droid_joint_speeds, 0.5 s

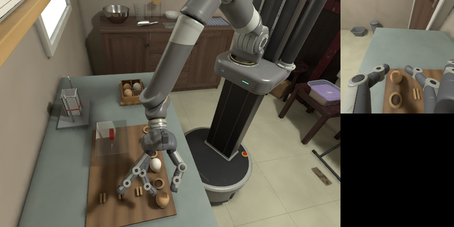R joints 1 48 -1 102 -69 -53 139, 725 177 108, 44 69 -57, 85 -53 2, 40, tips 0 -33 176, 30 123 158, 0 30 178, -30 124 157. Torso joints 794. Base. Camera 940 376 676, -54 -50 -67, -73 68 7

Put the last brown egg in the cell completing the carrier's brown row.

[0.00, 0.01, 0.00, -0.01, 0.01, 0.00, -0.01, 0.74, 0.000, 0.000, 0.000, 0.000, 0.000, 0.000, 0.000, 0.000, 0.000, 0.000, 0.000, 0.000, 0.000, 0.000, 0.000, 0.000]
